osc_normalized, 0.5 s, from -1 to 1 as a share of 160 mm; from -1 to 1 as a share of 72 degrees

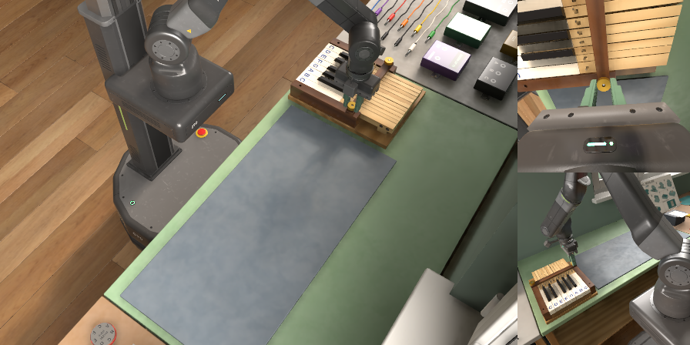R 525 197 93, 0 0 -100, 100 -1 0, 23. Base. Camera 918 -766 1258, -33 45 -83, 81 59 -1

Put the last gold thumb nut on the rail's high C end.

[0.000, 0.002, -0.001, -0.002, 0.000, -0.826, 1.00, 0.000, 0.000, 0.000]
